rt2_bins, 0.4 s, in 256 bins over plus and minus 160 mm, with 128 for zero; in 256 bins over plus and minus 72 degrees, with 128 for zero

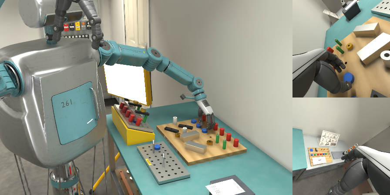R 452 -281 661, 0 0 -100, 100 0 0, 96, tips 15 -12 123, 21 106 124, 4 106 125. L 392 617 56, 0 -1 -100, -91 41 0, 37, tips 15 -21 124, 24 -73 126, 7 -73 125. Base. Camera 896 -704 767, -51 78 -37, 84 54 -2

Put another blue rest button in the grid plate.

0 128 128 128 128 128 128 0 128 128 128 128 128 128 128 128 128 128 128 115 128 128 128 186 128 123 128 128 133 128 128 133 128 128 128 128
